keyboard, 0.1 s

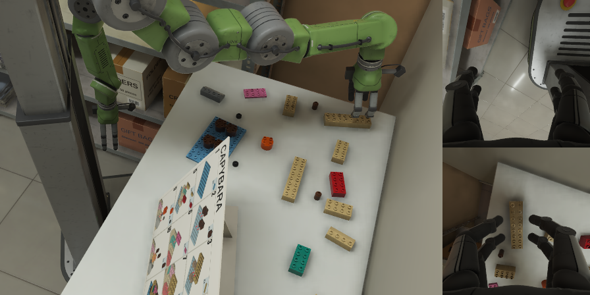R 430 940 891, 13 99 0, -4 0 -100, 43, tips 18 -29 147, 18 30 147, -18 29 146, -18 -29 146. L -312 1330 1096, -10 99 11, 17 13 -98, 126, tips 18 74 147, 18 -74 147, -18 -74 147, -18 74 147. Base. Camera 1815, 5 79 61, 100 -6 0

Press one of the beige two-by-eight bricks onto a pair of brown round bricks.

R> x1
